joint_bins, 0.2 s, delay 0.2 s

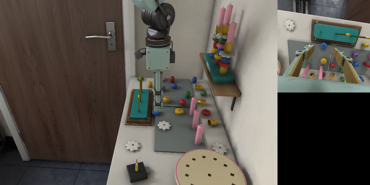R joints -36 52 93 -3 34 39, 728 500 80, 4 -1 -100, 0 100 -1, 91. Torso joints 158. Base. Camera 711 -254 599, -7 84 -54, 100 8 -1

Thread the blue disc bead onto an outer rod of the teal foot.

128 129 127 129 128 126 80 128 128 128 128
